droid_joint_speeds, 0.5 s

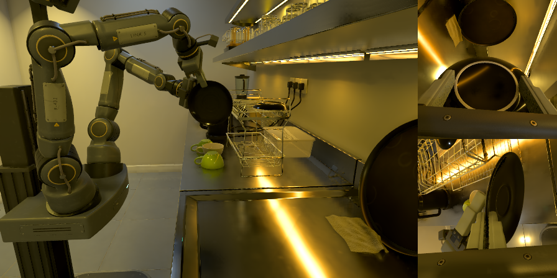R joints -30 14 -6 72 7 68 32, 496 -37 398, 36 55 -75, -9 -78 -62, 4. L joints -2 10 27 112 -15 -4 -99, 517 -3 330, 76 -59 -27, 21 -17 96, 90. Torso joints 479. Camera 463 -937 446, 5 96 -27, 100 -6 -1

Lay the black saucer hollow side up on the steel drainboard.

[0.00, -0.02, -0.01, 0.02, -0.03, 0.01, -0.02, 1.00, 0.13, 0.00, 0.12, 0.00, -0.05, 0.01, 0.03, 0.00, 0.000]
